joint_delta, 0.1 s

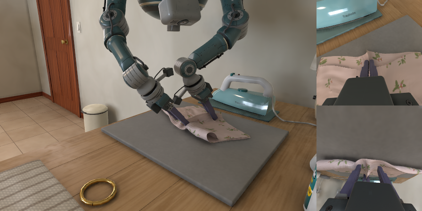R joints 43 7 -78 35 -71 62 -112, 275 21 40, -32 63 -71, -89 -45 -1, 46. L joints 49 5 -108 63 -119 93 6, 216 152 29, -21 55 -81, 93 36 0, 2. Torso joints 688. Camera 922 -82 318, -94 4 -33, 3 100 2

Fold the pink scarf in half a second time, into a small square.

R485482510452507483468500 L496502499500499494500499
